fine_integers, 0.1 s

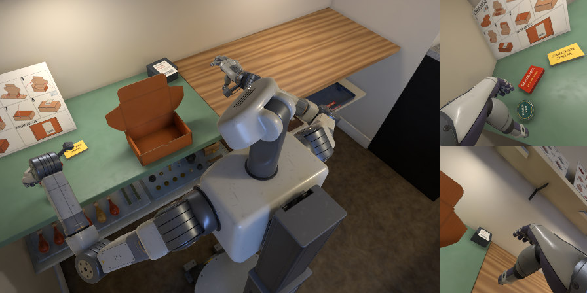R 590 -253 1091, 64 0 -77, 77 0 64, 92, tips 15 -7 124, 21 100 125, 4 101 125, -13 101 122, -27 97 106. L 577 486 928, 0 0 -100, -87 -50 0, 90, tips 15 6 124, 21 -99 125, 4 -100 125, -12 -99 122, -27 -99 105. Base. Camera -243 343 1873, 51 -38 -77, -57 -82 3
59043,-25296,109084,18219,18130,6606,9218,1499,-664,12443,2127,10036,12528,376,10073,12541,-1262,10071,12164,-2716,9680,10612,57698,48596,92824,-27192,15714,63,8973,1470,559,12431,2087,-9872,12512,421,-9955,12495,-1222,-9931,12203,-2724,-9859,10535,0,0,0

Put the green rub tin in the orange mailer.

59055,-25292,109074,18219,18131,6602,9197,1528,-697,12442,2131,10039,12526,373,10136,12544,-1223,10100,12211,-2844,10061,10431,57711,48708,92121,-27177,15725,65,9024,1493,602,12419,2083,-9877,12509,448,-9975,12473,-1219,-9949,12200,-2738,-9934,10529,-8,0,0
